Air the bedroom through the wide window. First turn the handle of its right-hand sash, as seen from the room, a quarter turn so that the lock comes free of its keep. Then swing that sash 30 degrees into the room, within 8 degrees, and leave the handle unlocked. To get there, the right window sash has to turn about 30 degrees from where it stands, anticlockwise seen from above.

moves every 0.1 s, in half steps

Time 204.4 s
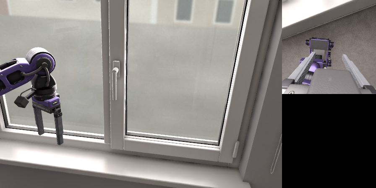C524 R433619422500600500584500446080e367594377

hold
R510500508503500498500
R526498519507500496500
R549494538514498492500
R570492558523496488500
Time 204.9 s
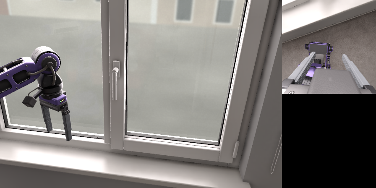C524 R440618428505600508585500447080e370595380

R580492571527496486500
R584490578527498483500
R581490584527498483500
R578490586529496482500
R574490591530496484500
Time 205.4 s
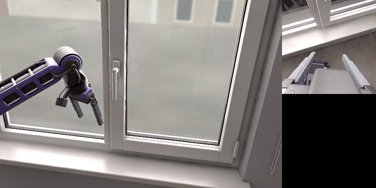C524 R462616450518593533587501450080e384601389

R568488592530498484500
R561490594529498482500
R552490590529496482500
R542490585529496482500
R534492580528498485491
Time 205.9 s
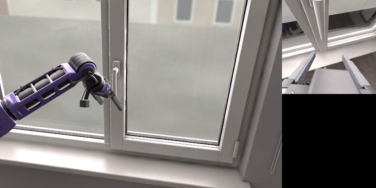C524 R477613474529577557588501453080e394608396

R523490573528498485500
R518494561527496483484
R513492548527496483500
R509494539522498487460
R505496527515500491460
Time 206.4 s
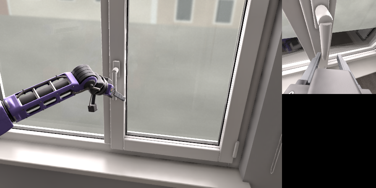C524 R481612488536558573589500455040e390605394

R501496518510500494460
R504498507507500496466
hold
R516502495
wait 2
R517500494500502496500
R520498495498502489500
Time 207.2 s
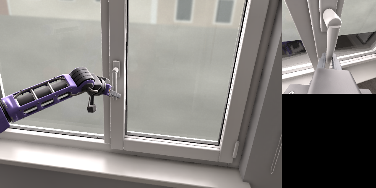C524 R479611491536554576590500457017e388604393

R532496495498502478500
R545492494496502467500
R553486491495502461500
R556482492496504458500
R556478492496504458500
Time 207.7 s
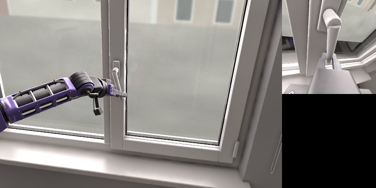C524 R485610490548547574588477458017e386603392

R553474491497504460500
R550470493497504460500
R547466493498504462500
R544464495498502462500
R541460494498502462500
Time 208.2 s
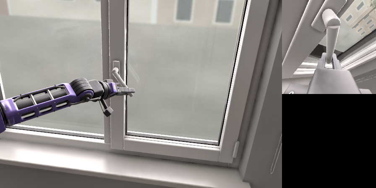C524 R495604488564529572571441461017e386602390

R539456495498502462500
R536452494500502461500
R531450497500502461500
R528448497500502461500
R523448500500502461500
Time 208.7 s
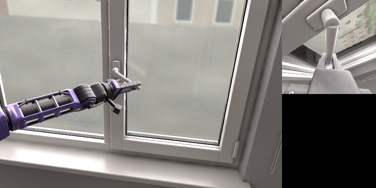C524 R502596487570508571545418464017e390602385

R519446500501502462500
R515444502500500461500
R511440503500500461500
R508440505498500462500
R503438505501500462500
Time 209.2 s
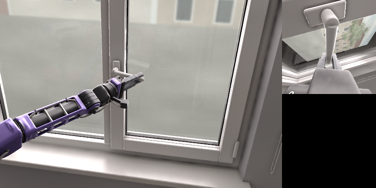C524 R505587486569486571513406469017e402607377

R499444505501498467500
R496452505502500476500
R496460505503500486500
hold
hold
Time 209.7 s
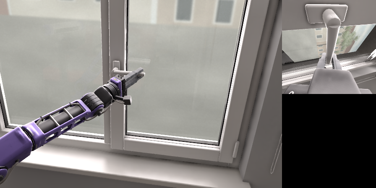C524 R505583486566477572497404471017e407611373

R495474496504498495500
R494482487505494497500
R494484466505490497500
R494486443503484498500
R496486423502480499500
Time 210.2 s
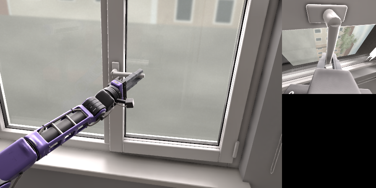C524 R505583481560475576498405470017e414615363

R498484412503478501500
R503482405503476501500
R509482403503476501500e550590432
R515480402503476501500e540582455
R518478403504476500500e532570476
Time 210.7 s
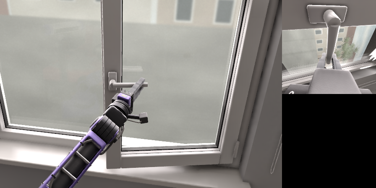C524 R507584456541476588505404472017e428638342

R525478406505476501500e525554494
R528478411505478501500
R527478425505482501500
R523478442504486500500
R517478462504490500500
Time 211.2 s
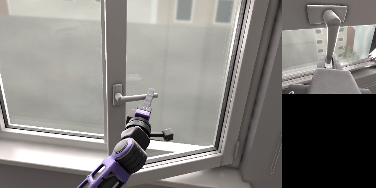C524 R513584435522476594511404473017e433648343

R511478479504494500500
hold
R501478502
hold
hold
R499478503504502500523
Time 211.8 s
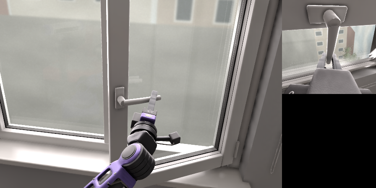C524 R515584432519476595512404473017e433648345

hold
R499484505503500501500
hold
R500510493500500500520
R495522477497500499500
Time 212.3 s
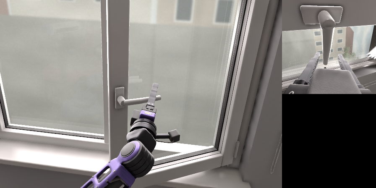C524 R514583431520475595512405472059e433647346

R493528457497498499526
R488524437
R486522422
R484520419
R486518434
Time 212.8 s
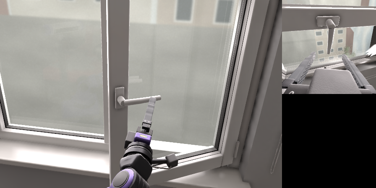C524 R511589413519475595512405473080e430653330

R491512454
R493506474
R497502490
hold
R501500502
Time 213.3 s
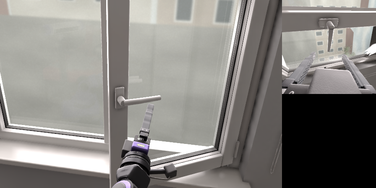C524 R510590408519475595512404473080e428655325

hold
hold
hold
hold
hold
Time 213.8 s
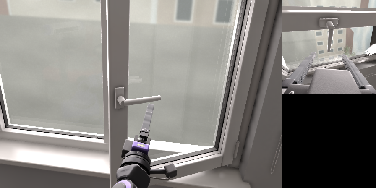C524 R510590408519475595512404473080e429655325

hold
hold
hold
hold
hold
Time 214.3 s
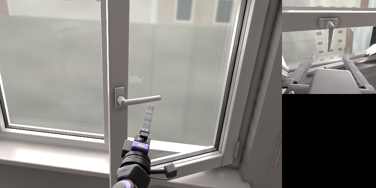C524 R510590408519475595512404473080e429655325

done
